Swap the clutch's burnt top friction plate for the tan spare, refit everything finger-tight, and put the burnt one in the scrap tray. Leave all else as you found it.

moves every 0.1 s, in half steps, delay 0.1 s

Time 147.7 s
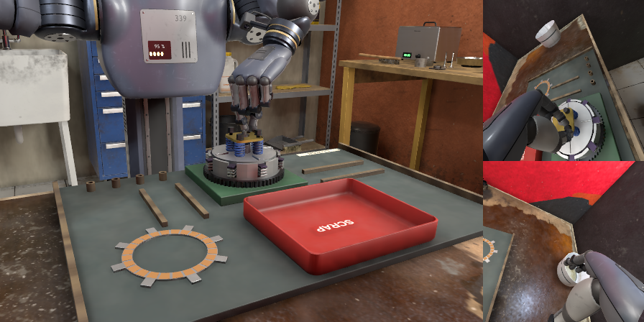C519 R417496376500600500501500400096t515488623i521606624m504606625r487607622l472604602e348487420 L506543422500600500567500574000t516464624i516444625m507454562r490457556l478458551e566448487

L501500502502474499500e476478498
L500502500502466499500e513512501
L500500500500460500500
L502500499498456501500
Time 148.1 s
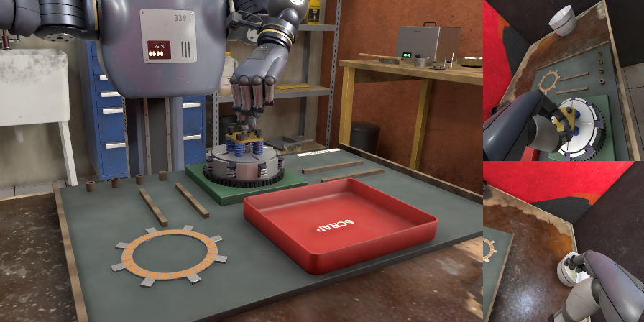C519 R416496376500600500501500400096t515488623i521606624m504606625r487607622l472604602e348487420 L506543422501600501550499587000t515463624i516444625m507454562r490457556l478458551e561443486

L501500497498454501500
L501500497500450500500
L501500497500428500500e475502462
L502500499500404500500
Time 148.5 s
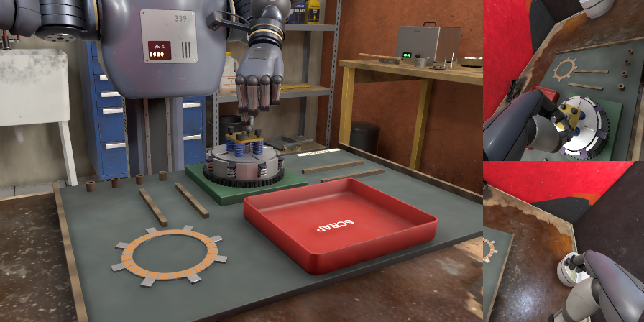C519 R417496376500600500501500400096t515488623i521606624m504606625r487607622l472604602e348487420 L506543422500600500517500599000t516464624i516444625m507454562r490457556l478458551e565450484

L501500497500394500500e421482432
L501500497500390500500
L502500499500390500500e432516429
L502500499500390500500e470564426
